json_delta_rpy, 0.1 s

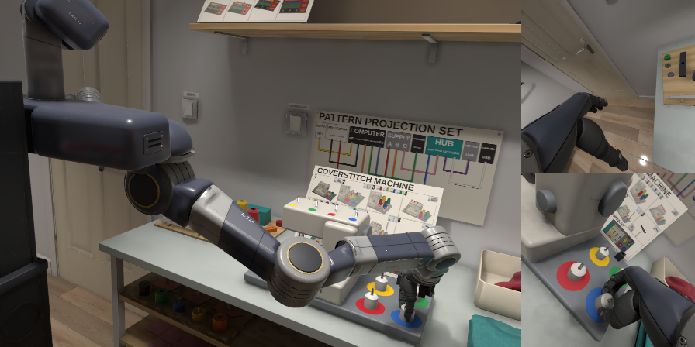R 371 -695 58, 0 0 -100, 100 7 0, 23, tips 15 26 124, 24 63 126, 6 66 125, -10 43 56, -22 42 50. L 488 270 251, 0 0 -100, -86 -50 0, 96, tips 15 12 123, 21 -106 124, 4 -106 125, -13 -107 122, -28 -104 102. Base. Camera -527 -616 579, 92 31 -25, 34 -94 6

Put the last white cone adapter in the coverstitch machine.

{"right": {"grip": 0.28, "thumb": {"thumb_x": -0.1, "thumb_y": -1.6, "thumb_z": 0.0}, "index": {"index_x": 0.1, "index_y": 1.8, "index_z": -0.1}, "middle": {"middle_x": 0.0, "middle_y": 1.3, "middle_z": 0.0}}}
